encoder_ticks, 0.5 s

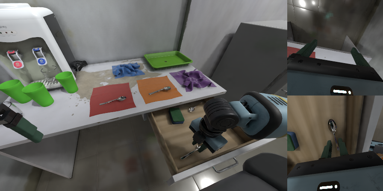R joints 102 74 -80 140 78 -88 -31, 339 -296 60, -8 -1 -100, -99 -12 8, 22. L joints 143 56 -81 123 110 -103 70, 420 242 282, 0 0 -100, 0 100 0, 110. Torso joints 238. Base. Head -17 43. Camera 244 -24 514, 70 -22 -68, -29 -96 0
3204,2885,1132,3640,2932,1047,1698,22,3675,2685,1130,3451,3302,871,2850,110,238,0,0,2048,1853,2538

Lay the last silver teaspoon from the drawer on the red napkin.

3142,2872,1099,3620,2848,1095,1707,22,3675,2685,1130,3451,3302,871,2850,110,238,0,0,2048,1852,2538
